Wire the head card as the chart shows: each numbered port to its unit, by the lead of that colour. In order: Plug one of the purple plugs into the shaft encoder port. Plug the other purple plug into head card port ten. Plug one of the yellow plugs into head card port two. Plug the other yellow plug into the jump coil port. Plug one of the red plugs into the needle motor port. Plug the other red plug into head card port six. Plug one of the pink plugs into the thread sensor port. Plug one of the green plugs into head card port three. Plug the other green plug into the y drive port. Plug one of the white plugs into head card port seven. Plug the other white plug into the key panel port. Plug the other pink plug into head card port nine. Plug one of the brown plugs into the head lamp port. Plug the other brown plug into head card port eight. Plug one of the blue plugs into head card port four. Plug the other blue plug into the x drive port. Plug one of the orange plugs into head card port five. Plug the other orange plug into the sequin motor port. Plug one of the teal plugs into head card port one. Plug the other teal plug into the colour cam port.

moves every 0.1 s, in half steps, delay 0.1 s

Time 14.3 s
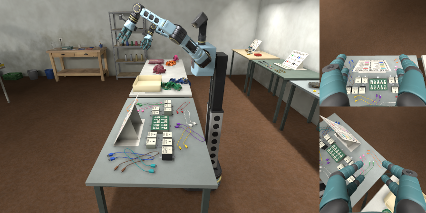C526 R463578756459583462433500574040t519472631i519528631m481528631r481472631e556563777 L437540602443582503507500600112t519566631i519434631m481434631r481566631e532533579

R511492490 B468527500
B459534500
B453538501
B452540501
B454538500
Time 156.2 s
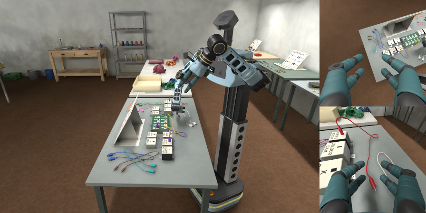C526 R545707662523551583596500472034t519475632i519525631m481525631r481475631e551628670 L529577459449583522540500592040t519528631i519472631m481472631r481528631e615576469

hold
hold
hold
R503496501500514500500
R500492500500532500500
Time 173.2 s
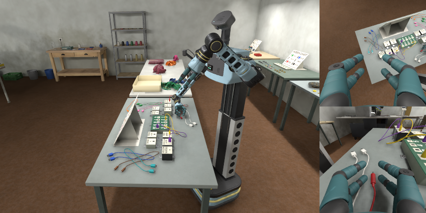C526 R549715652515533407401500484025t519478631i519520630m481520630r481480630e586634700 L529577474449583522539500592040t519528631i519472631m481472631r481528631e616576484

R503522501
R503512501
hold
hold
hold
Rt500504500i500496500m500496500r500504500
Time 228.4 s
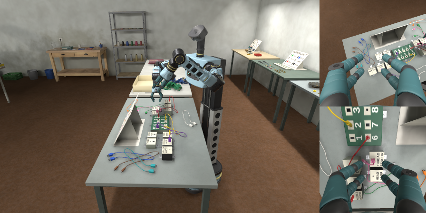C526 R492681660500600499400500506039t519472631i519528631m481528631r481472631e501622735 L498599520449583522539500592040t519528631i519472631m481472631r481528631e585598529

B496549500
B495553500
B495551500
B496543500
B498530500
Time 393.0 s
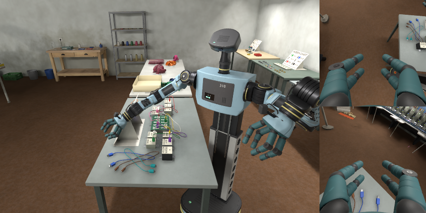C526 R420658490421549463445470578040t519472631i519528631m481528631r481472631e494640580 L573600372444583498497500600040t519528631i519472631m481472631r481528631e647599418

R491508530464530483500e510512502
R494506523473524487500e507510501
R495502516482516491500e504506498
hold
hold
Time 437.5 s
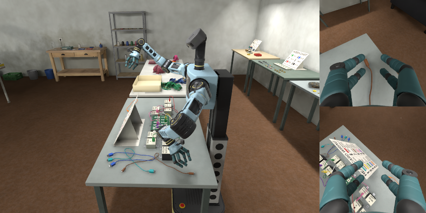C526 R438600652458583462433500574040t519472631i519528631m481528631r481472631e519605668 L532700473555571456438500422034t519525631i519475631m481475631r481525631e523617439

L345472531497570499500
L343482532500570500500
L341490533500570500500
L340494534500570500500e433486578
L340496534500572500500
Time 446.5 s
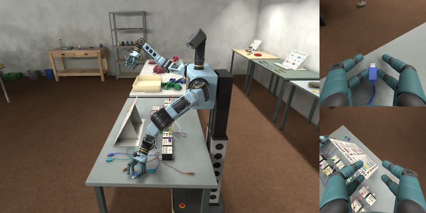C526 R438600652458582462433500574040t519472631i519528631m481528631r481472631e519605668 L458719469459571442418500557040t519528631i519472631m481484626r481517626e503620458

Lm500496502r500503503
Lm500495503r500505503
Lm500492503r500508503
Lm500492503r500508502
hold
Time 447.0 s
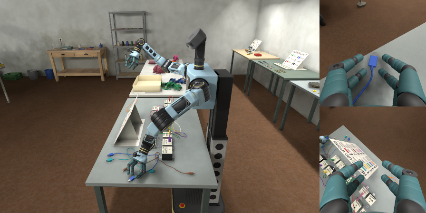C526 R438600652458582462433500574040t519472631i519528631m481528631r481472631e519605668 L458719469459571442418500557040t519528631i519472631m481477630r481523630e503620458

Lm500495501r500504501
Lm500495501
Lm500495500
Lm500495500
hold
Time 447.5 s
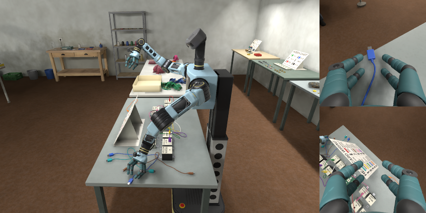C526 R438600652458582462433500574040t519472631i519528631m481528631r481472631e519605668 L458719469459571442418500557040t519528631i519472631m481472631r481527631e503620458

Lr500501500
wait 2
L502486499
L502468499m500500501e498478492
L502438499m500501501e501460481
L502420499m500502500
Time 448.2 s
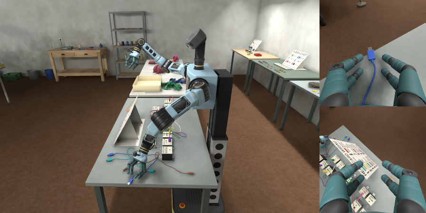C526 R438600652458582462433500574040t519472631i519528631m481528631r481472631e519605668 L458717469459571442418500557040t519528631i519472631m481470631r481528631e503619457

L504434498
L504462498
L501486497
hold
hold
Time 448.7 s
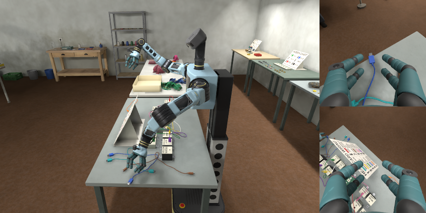C526 R438600652458582462433500574040t519472631i519528631m481528631r481472631e519605668 L458707469459571442418499557040t519528631i519472631m481471631r481528631e504612453

hold
L481490460498478501500t500497499i500505499m500504499r500495499
L462482427497458499500t500488497i500518495m500518495r500482495
L462482427500458500500t500496499i500507499m500506499r500493499
L477488456t500487497i500520494m500520494r500481494
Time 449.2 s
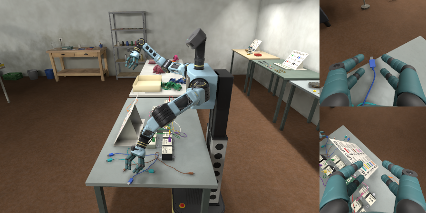C526 R438600652458582462433500574040t519472631i519528631m481528631r481472631e519605668 L455705464465570438413500550032t519524630i519476630m481476630r481524630e504612453

Lt500504502i500494502m500494502r500506502
hold
hold
hold
L502522499r500503501
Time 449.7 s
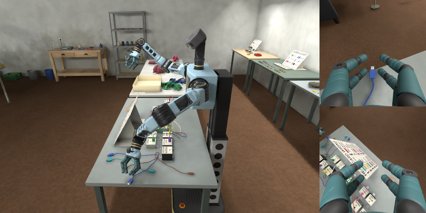C526 R438600652458582462433500574040t519472631i519528631m481528631r481472631e519605668 L453704458472571435408500539029t519523631i519479631m481478630r481521630e505612453

L502544499
L502562499i500499500
L502564499
L503556501500500500500
L503542501
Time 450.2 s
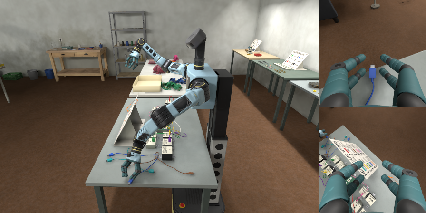C526 R438600652458583462433500574040t519472631i519528631m481528631r481472631e519605668 L452712458472571435408500539032t519524631i519476631m481476631r481524631e503617456

L504528500
L503518501
L504510498500500500500
L502504499t500495500i500505500m500504500r500495500
hold
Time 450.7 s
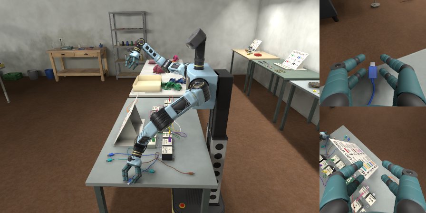C526 R438600652458582462433500574040t519472631i519528631m481528631r481472631e519605668 L453719458472570435408500539032t519524631i519476631m481476631r481524631e502621459

Lt500495500r500495500
Lt500495500i500505500m500504500r500494500
Lt500495500i500505500m500504500r500494500
Lt500495500m500504500r500494500
Lt500495500i500505501m500504501r500494500
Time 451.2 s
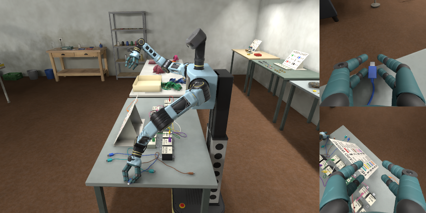C526 R438600652458582462433500574040t519472631i519528631m481528631r481472631e519605668 L452719458472570435408500539018t519517631i519483631m481481631r481519631e502621459

Lt500495500i500505500m500504500r500494499
Lt500495500i500505500m500499500r500499499
Lt500495500i500506500r500499499
Lt500495500i500505500
Lt500495500i500505500
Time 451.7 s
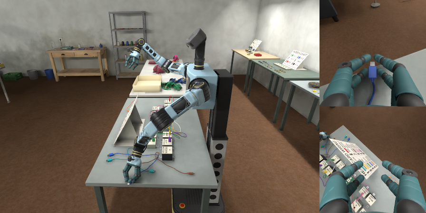C526 R438600652458582462433500574040t519472631i519528631m481528631r481472631e519605668 L452719458472570435408500539004t519509631i519489631m481482631r481517631e502621459

Lt500499499i500502499m500502499r500498499
Lt500493496i500512494m500513495r500487495
Lt500489493i500518490m500520492r500480491
Lt500493496i500513493m500516495r500484494
Lt500500499i500503498m500510498r500491498
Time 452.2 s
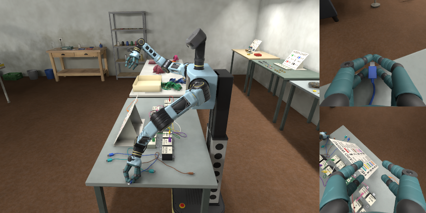C526 R438600652458582462433500574040t519472631i519528631m481528631r481472631e519605668 L453719458472570435408500539000t519505630i519494630m481484630r481515630e502621459

L502494499t500506501i500495500m500506500r500495500
L502488499t500506501i500494501m500506500r500495500
L498476501500504500500m500507500r500494500
L494466505500510500500t500502501i500498501m500508499r500492499e499474489
L482466518500526500500m500509498r500491498e497470490
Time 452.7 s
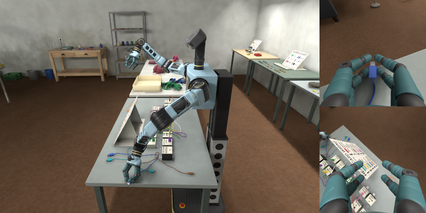C526 R438600652458582462433500574040t519472631i519528631m481528631r481472631e519605668 L452717458472570435408500539006t519511631i519489631m481484632r481516632e502620459

L471474531500544500500t500499500m500510497r500490497e498474492
L461490538500558500500m500511497r500489497e507492487
L458504540500560500500m500512496r500488496e509506491
L467522531500548500500m500513496r500487496
L480532522500532500500m500514495r500486495
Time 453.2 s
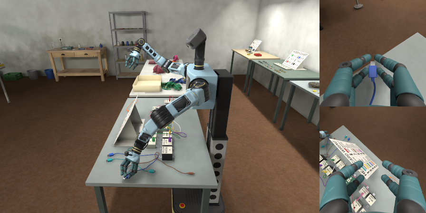C526 R438600652458582462433500574040t519472631i519528631m481528631r481472631e519605668 L446713464455571445423501564006t519511631i519489631m481484633r481516633e503616456

L492532511m500515495r500485494
L498522505501508502500m500516494r500484494
L502512499r500483493
L502504499m500517493r500482493
Lm500518492r500482492
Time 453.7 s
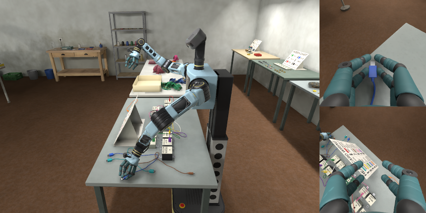C526 R438600652458582462433500574040t519472631i519528631m481528631r481472631e519605668 L443719467448570452433501574006t519511631i519489631m481485633r481516633e503620458

Lm500519492r500481492
Lr500480491
Lm500520491r500479491
Lm500521490r500478490
Lm500522490
Lt500512500i500488500m500509492r500489492
Lt500517500i500483500m500502493r500497493
Lm500500493r500499493
Lm500499496r500501495
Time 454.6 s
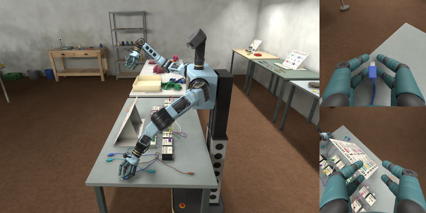C526 R438600652458582462433500574040t519472631i519528631m481528631r481472631e519605668 L443719467447570452433500574022t519520631i519481631m481484630r481516630e503620458

Lt500503500m500497498r500503497
Lm500495500r500505500
Lm500494502r500506502
Lm500492504r500508504
Lm500493504r500507504
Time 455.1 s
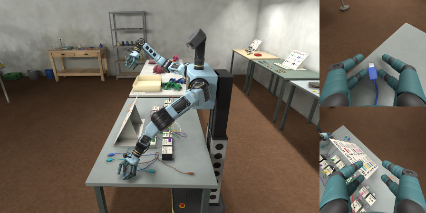C526 R438600652458582462433500574040t519472631i519528631m481528631r481472631e519605668 L443719467447570452433500574039t519528631i519472631m481479627r481520627e503620458

Lr500506503
hold
hold
L502484499
L502466499
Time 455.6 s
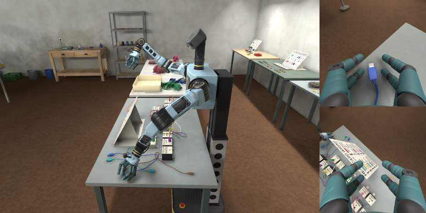C526 R438600652458582462433500574040t519472631i519528631m481528631r481472631e519605668 L443719467447570452433500574040t519528631i519472631m481472631r481528631e503620458

L502438499
L502422499500498500500
L502436499
L502462499
hold
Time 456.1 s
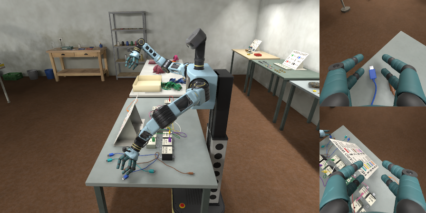C526 R438600652458582462433500574040t519472631i519528631m481528631r481472631e519605668 L443707467448571452433500574040t519528631i519472631m481472631r481528631e505613453

L502496499500500500500
hold
hold
L501470497500502500500
L499438498502504499500
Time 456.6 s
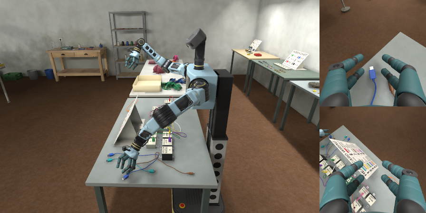C526 R438600652458582462433500574040t519472631i519528631m481528631r481472631e519605668 L443706467448571452433500574040t519528631i519472631m481472631r481528631e505613452

L495394498502508499500
L493364499502510499500
L490344498502512499500
L490336498502512499500
L490336498500512500500
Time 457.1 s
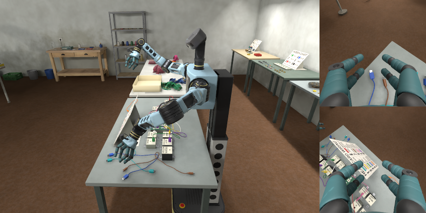C526 R438600652458582462433500574040t519472631i519528631m481528631r481472631e519605668 L441683467445572457438500578040t519528631i519472631m481472631r481528631e513603444

L491334500500512500500
L491334500499512498500
L491336500501514497500
L488344499501526497500
L488360499503542496500
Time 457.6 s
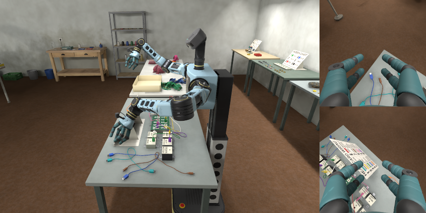C526 R438600652458582462433500574040t519472631i519528631m481528631r481472631e519605668 L439650467442573462445500584040t519528631i519472631m481472631r481528631e524595436

L487400500503560494500
L488444499503574492500
L489478501503582492500
L489492501501584493500
L488496504501586493500
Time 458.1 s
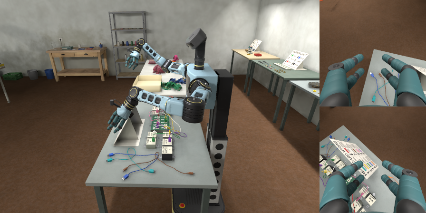C526 R438600652458582462433500574040t519472631i519528631m481528631r481472631e519605668 L436634469436577492488500599040t519528631i519472631m481472631r481528631e535595432

L488496504501586493500
L488492504501586493500
L490482503498584492500e476482510
L486442503497576495500
L484398504495566496500
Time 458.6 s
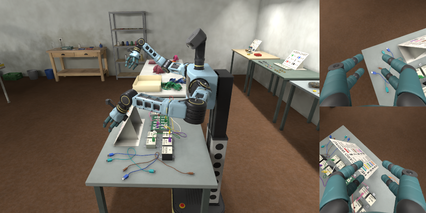C526 R438600652458582462433500574040t519472631i519528631m481528631r481472631e519605668 L434633470448581527546500589040t519528631i519472631m481472631r481528631e536596431

L482360505496552497500
L483346507498538496500
L485360506498528496500
L489386506498518496500
L495428503497512499500
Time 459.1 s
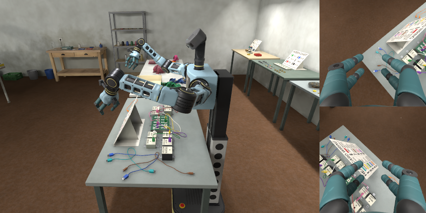C526 R438600652458582462433500574040t519472631i519528631m481528631r481472631e519605668 L430606471461582541572499570040t519528631i519472631m481472631r481528631e525586437

hold
hold
hold
hold
hold
